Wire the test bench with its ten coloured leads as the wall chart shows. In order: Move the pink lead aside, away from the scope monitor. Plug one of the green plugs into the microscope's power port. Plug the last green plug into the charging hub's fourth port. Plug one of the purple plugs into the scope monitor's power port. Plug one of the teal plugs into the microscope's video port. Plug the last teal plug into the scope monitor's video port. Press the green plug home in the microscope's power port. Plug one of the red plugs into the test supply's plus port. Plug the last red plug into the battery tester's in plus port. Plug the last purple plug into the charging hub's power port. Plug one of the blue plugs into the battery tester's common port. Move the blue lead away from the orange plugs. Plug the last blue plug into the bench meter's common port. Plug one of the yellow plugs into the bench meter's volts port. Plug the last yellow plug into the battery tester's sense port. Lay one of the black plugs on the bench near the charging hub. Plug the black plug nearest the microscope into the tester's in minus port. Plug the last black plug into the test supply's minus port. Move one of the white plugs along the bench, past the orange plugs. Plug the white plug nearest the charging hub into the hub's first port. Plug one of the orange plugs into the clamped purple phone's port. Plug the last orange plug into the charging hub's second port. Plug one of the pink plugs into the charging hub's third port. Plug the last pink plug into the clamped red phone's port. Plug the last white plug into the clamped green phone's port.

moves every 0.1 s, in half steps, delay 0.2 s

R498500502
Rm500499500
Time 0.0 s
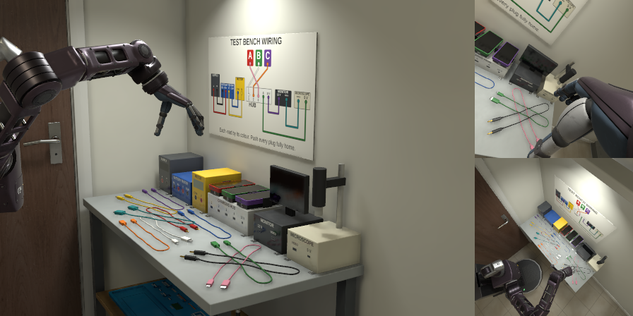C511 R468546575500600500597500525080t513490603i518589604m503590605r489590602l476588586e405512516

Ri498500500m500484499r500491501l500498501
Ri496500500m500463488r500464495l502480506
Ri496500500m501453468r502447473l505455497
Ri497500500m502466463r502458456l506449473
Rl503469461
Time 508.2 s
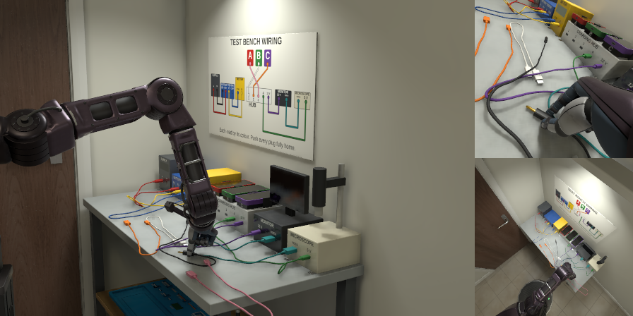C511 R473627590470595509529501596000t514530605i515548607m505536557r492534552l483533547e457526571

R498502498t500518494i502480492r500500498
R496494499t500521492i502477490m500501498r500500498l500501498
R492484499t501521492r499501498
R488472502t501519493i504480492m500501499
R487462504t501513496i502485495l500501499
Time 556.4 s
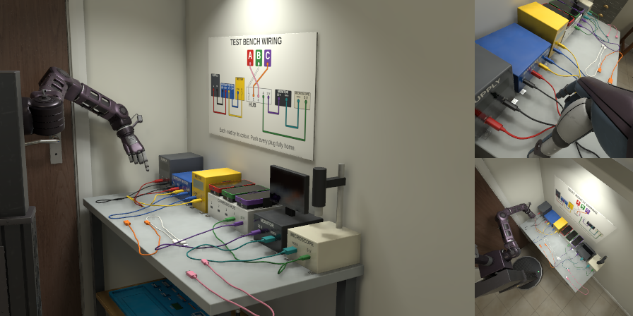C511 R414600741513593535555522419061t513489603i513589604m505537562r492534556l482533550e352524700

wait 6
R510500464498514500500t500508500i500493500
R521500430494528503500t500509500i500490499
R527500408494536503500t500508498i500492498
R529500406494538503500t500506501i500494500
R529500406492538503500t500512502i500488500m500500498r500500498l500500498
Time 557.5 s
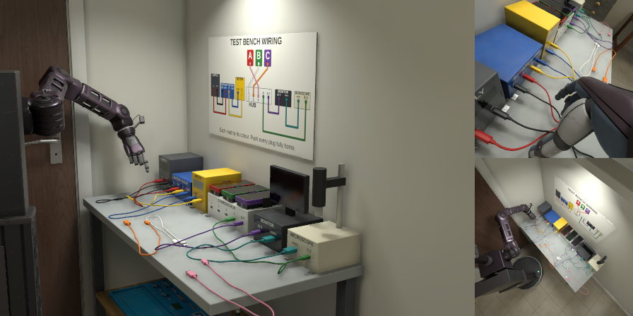C511 R416600734516594532547521414051t513496604i513582604m505537562r492534556l482533550e353523700

R531500408492538503500t500501499i500501500m500499500r500499500l500499500
R531502406492540503500t500504500i500497500r500500499l500500499e539486502
R529502406492540503500t500509499i500493499m500500498r500500498l500501498e545486501
R531500406495538505500t501513500i501487499m500500497l501500498e547490500
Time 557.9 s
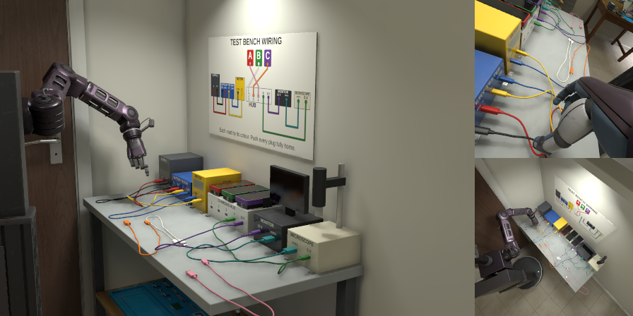C511 R423600715521595523521518404036t513505604i513572603m505537561r492534555l482533549e357520700

R531500406495538505500t501509499i501492499r500500498l501500498e549498502
R531500406495538505500t500488498i500513500m500500503r500500502l500500501e557496501
R531500408495538505500t498485498i499515500r500500502l500500502
R531502408495538505500
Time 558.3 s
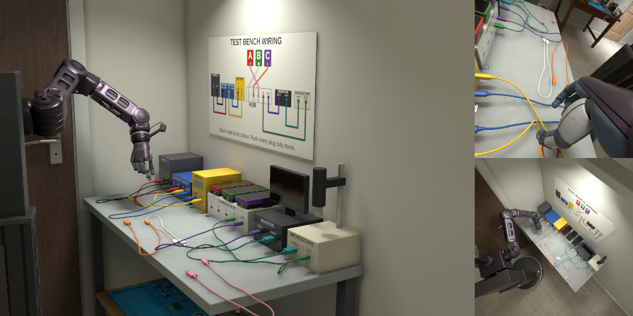C511 R430601695523597513493515401022t514515603i514563602m505536559r492534553l483533547e366518700

R531502406497538507500r500500501
R529502408497538507500l500500501
R531500406497538507500
R533500405497538507500
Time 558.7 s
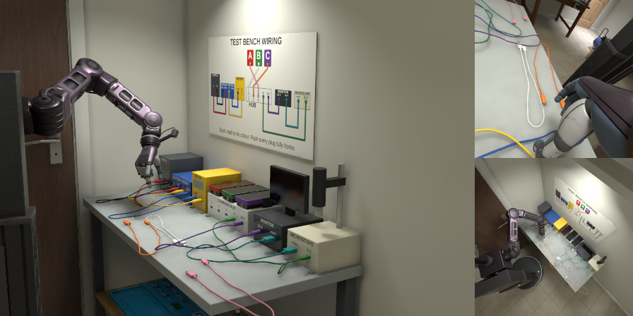C511 R436601678521598504469511405043t512501602i513578602m505536563r492534555l482533549e380517699

R531500406497538507500
R531502406499538506500t501500500
R531502408499536506500
R531502408499536506500
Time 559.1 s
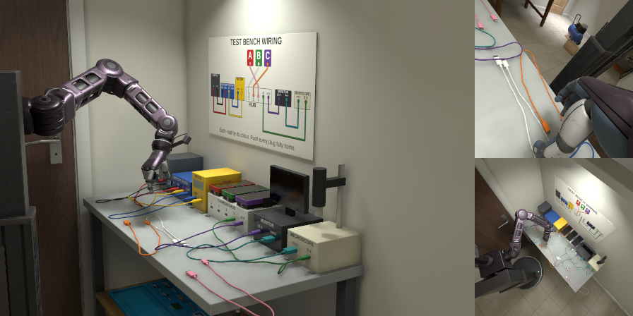C511 R444602656516599497441507419044t512500601i513578602m505536563r492534555l482533550e398518695

R533500405499538506500
R533502405499538506500
R531510408501538506500
R525536421501532504500
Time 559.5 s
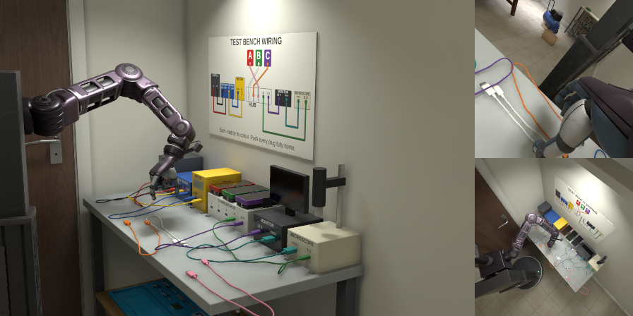C511 R450602640510599494424503435044t513500601i513578602m505536563r492534555l482533550e416521685

R520564436500526502500
R510582464500514502500
R502584488
R498552500500500498500
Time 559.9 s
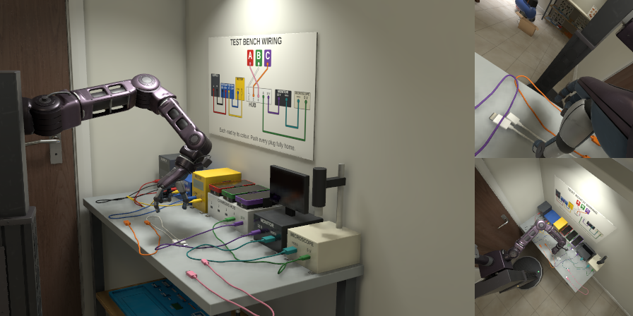C511 R456607622504600492410500456044t513500601i513578602m505536563r492534555l482533550e432530671

R496520503
hold
hold
hold
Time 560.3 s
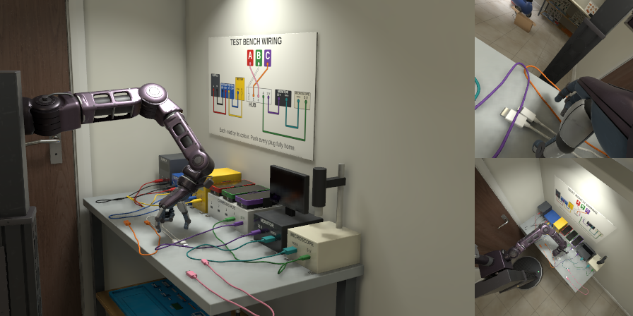C511 R457621619503600492408499460044t513500601i513578602m505536563r492534555l482533550e436535665

hold
hold
R498498502
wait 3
R487500496495492509500
R476500490491484518500
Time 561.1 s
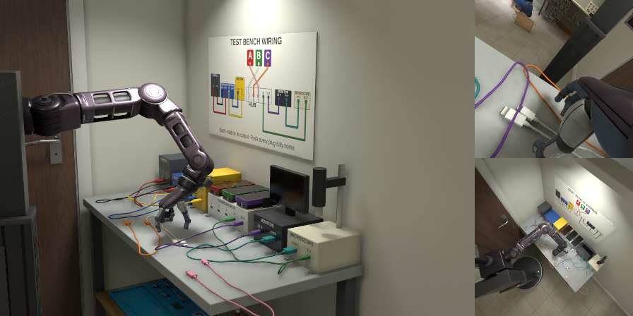C511 R457621619503600492408500460044t513500601i513578602m505536563r492534555l482533550e436535666

R471500487490482522500
R472502489489482520500
R478510491490486516500
R487520494493492509500
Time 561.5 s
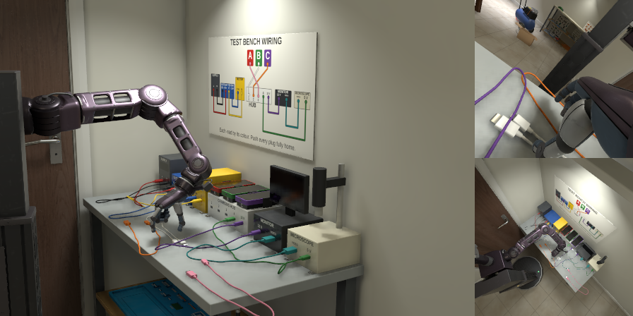C511 R452622617492599486414486451044t513500601i513578602m505536563r492534555l482533550e436536666

R493524497
R498520498
R505510495500500500500
R515502491
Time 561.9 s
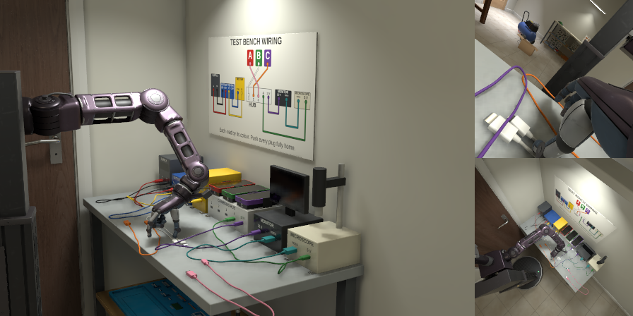C511 R450626615487597482417479448044t513500601i513578602m505536563r492534555l482533550e437539665

R523500490t499499500
R527500491
R528500495
R526500498t501498500
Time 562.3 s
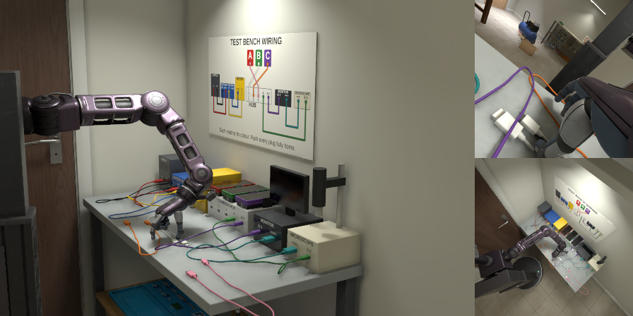C511 R454626614487598482417480447043t511501601i513578602m505536563r492534555l482533550e438541662

R527502502
R525500504t502497500
R526500510
R524500512t503496499
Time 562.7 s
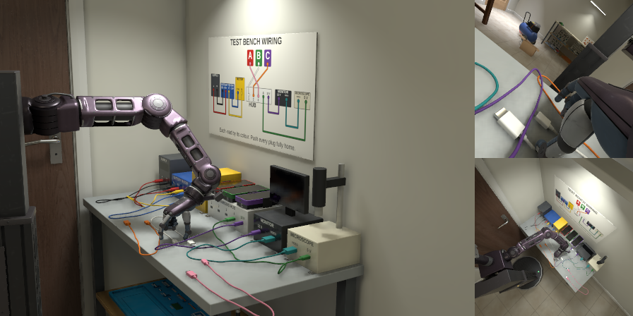C511 R459626614487597482417479447042t510502601i513578602m505536563r492534555l482533550e440542658

R523500514
R521498515t502500497i500496495
R512484510t501511491i501489489
R501472504t500513490i500489490
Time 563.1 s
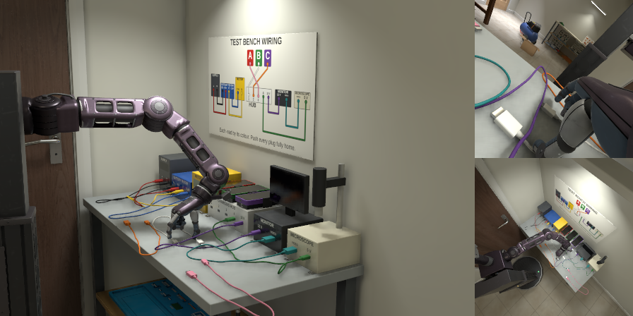C511 R465626616487597482417479447044t513500601i513578602m505536563r492534555l482533550e441544655

R483474505505506493500t500511493i501491495
R469486507508512487500t500508497i501491499
R465492510509516482500t500505499i501495499
R465494510509518482500i500495500
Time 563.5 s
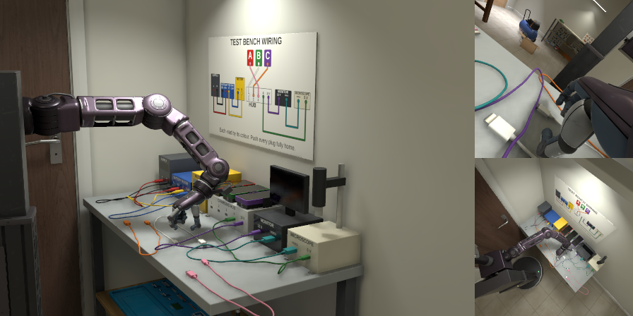C511 R464622618490598484415483449024t513513591i513564592m505536563r492534555l482533550e440542658

R467494508507516483500i500496500
R469494507508514485500i500497500
R479496506505510491500t500503500
Rt501504500
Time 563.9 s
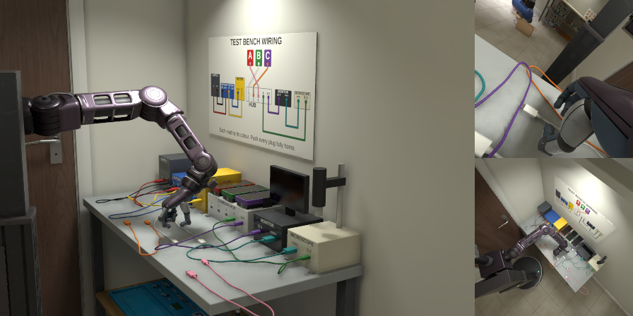C511 R458621619501600490409497459017t513518590i514558592m505536563r492534555l482533550e436537665

R498498500500500500500t500501500i500497499
R498498500t501505498i501493497m500500498r499500498l500500499
Rt500501500i500498500m500500499r499500500l500501500
R501510492500496500500t501503500m500500501l500500501
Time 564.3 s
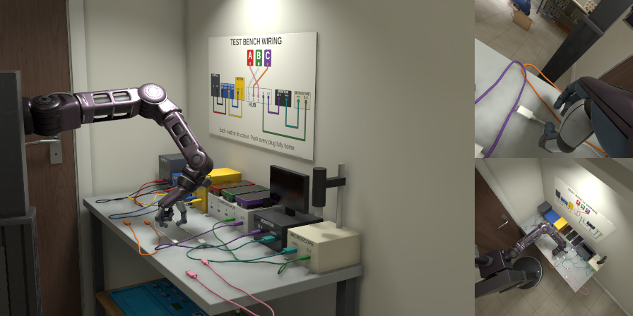C511 R456621620503600492408500462013t514520590i514556591m505536563r492534555l482533550e435535667

R506528475500488500500t500504499i500497499m500501500l501500500
R508540466500484500500t500501501i500501501m500500501l500499500
R506540477500488500500t500500501
R502534488500494498500
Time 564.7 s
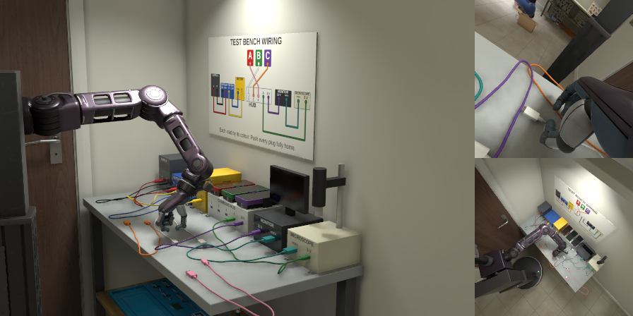C511 R457625617504600492410500457007t514525589i515553590m505537562r491534555l482533550e437537665

R500526498
R498516500
R498508500
Rt500505500i500496500
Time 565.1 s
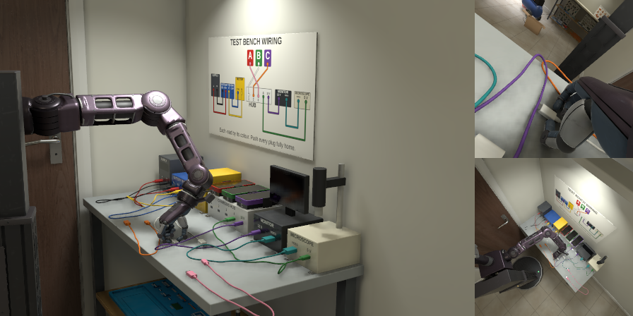C511 R458631614504600492412500453008t514524590i515555591m505536563r491534555l482532550e439540660

Ri500496501
hold
Ri500496501
Rt501500500i500498500
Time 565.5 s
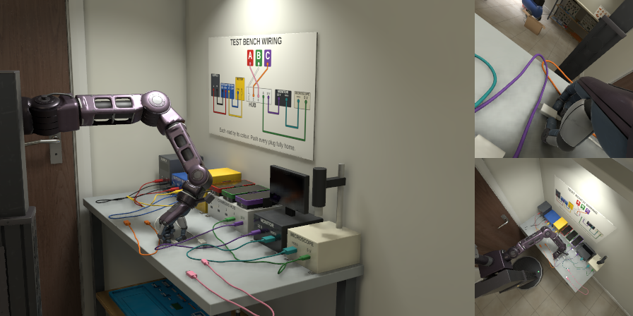C511 R458631614504600492412500453004t514527590i515552591m505536563r491534555l482532550e439541660

Rt501508496i502491496m500500498r500500498l501501498
Rt502515492i503485491m500500497
R500504502t502517490i503484490r500500497l501500498
Rt502517491i503483491m500500497l501500498
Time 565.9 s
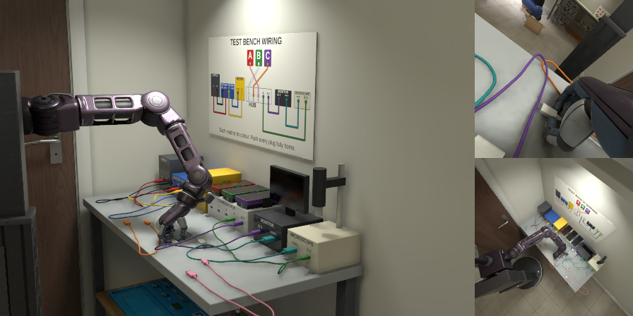C511 R458632614504600492412500453002t515528589i515550590m505536562r491534555l482533550e439541660

Rr500500498
Rm500500497r500500498l500500498
Rr500500498l500500498
Rm500500497r500500498
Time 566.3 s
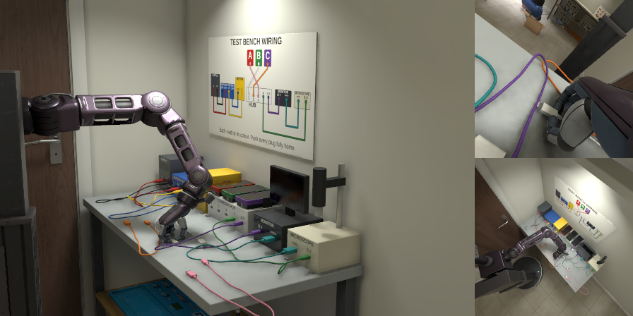C511 R458632614504600492412500453000t514530589i516549590m505536558r491534552l483533547e439541660

hold
R499502504m500500498r500501498l500501498
R494494513
R488480522m500501498
R484458527
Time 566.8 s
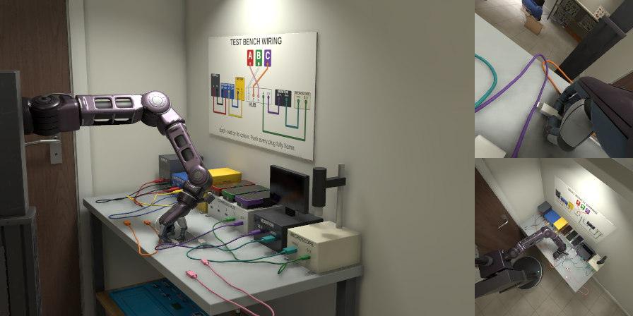C511 R458632614504600492412500453000t514530589i515549590m505536554r492534549l482534544e439541660

R483438529i504483489r500501499l500501499
R480422536
R475412547
R467420566500502502500
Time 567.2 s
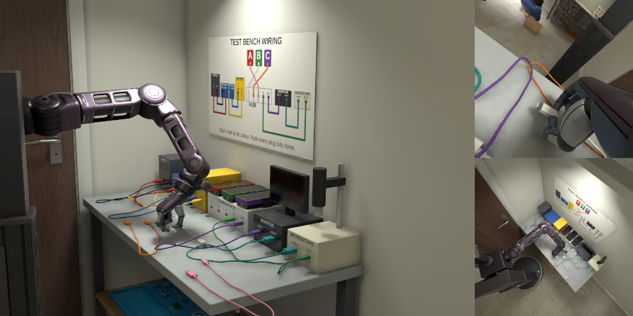C511 R455622620505600492412501453001t514530589i515549591m505537553r492535548l482535543e435536667

R459436584502504502500
R455448593502506502500
R453452595503506504500e443446534
R453454595501506504500e451432512
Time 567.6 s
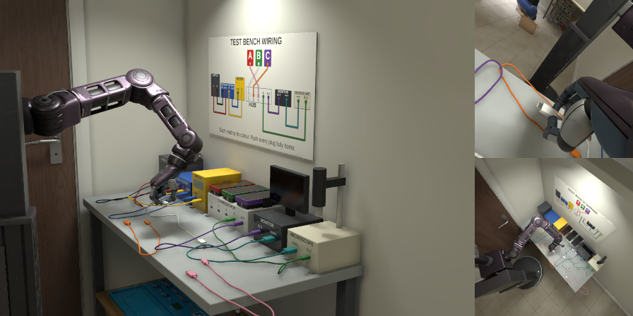C511 R448607634505600494411501455001t514530589i515549591m505537553r492535547l482535543e424525679

R453456595502506502500e459424495
R453458593502506502500e463426486
R453462593502508502500e462444492
R449476596505510503500e457472511
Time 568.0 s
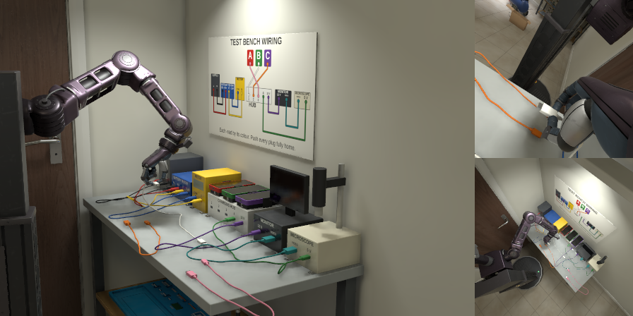C511 R439598654503600495409501458001t514530589i515549591m505537553r492535547l482535543e412511683

R444492599507510503500
R441506597509510503500
R441512597509512505500
R441514597509512505500
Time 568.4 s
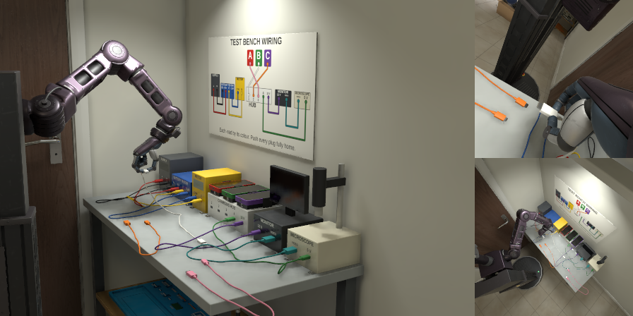C511 R428594674502600497407501464001t514530589i515549591m505537553r492535547l482535543e403503685

R441514595509512503500
R439514595509512503500
R441514595511514502500
R441514595511512502500e480514515
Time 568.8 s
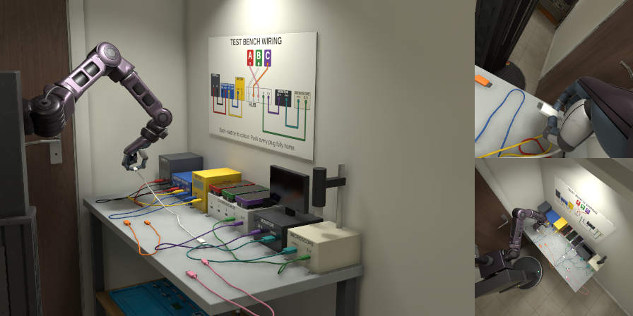C511 R417596692500600501404500471001t514530589i515549591m505537553r492535547l482535543e395504689

R441516595511512502500
R441514595511512502500
R441516593509512503500
R442524577506506501500
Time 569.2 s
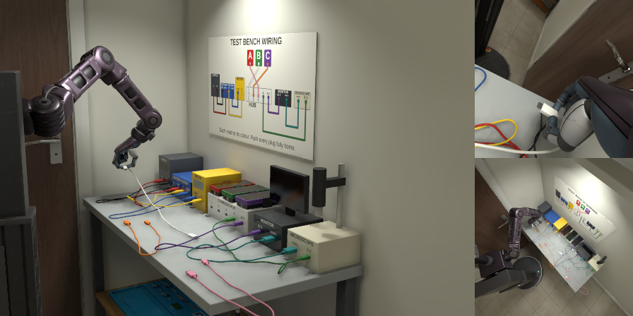C511 R403599714499600508402500480001t514530589i515549591m505537553r492535547l482535543e389507693

R446534550502498500500
R466542492496484499500
R487546437489472498500
R497546407485466494500
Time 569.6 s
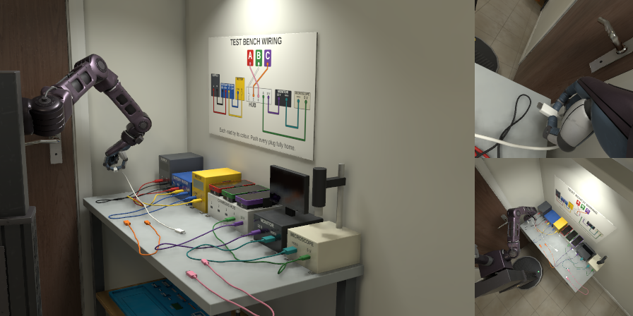C511 R393604728498600510401500483001t514530589i515549591m505537553r492535547l482535543e382513698

R498548403483464493500
R500550413485468494500
R502552427487474494500
R503546445491482495500
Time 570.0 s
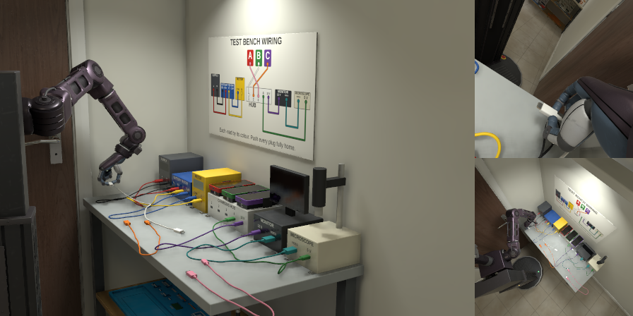C511 R391614712501600500408501462001t514530589i515549591m505537553r492535547l482535543e378518700

R502538463493490497500e486538511
R501522482e487530508
R501508494500498498500
R500500498t504517490i504483488m500501500r500501499
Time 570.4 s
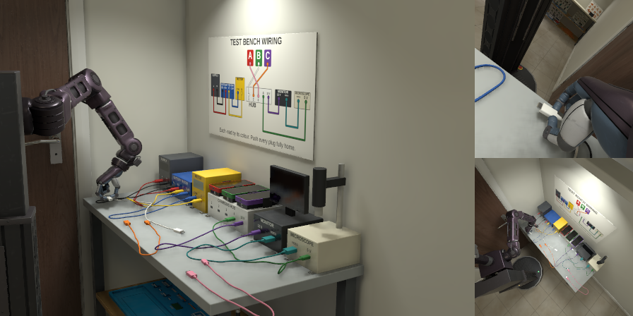C511 R392624699504600492414500449001t514530589i515549591m505537553r492535547l482535543e376525702

hold
hold
hold
hold
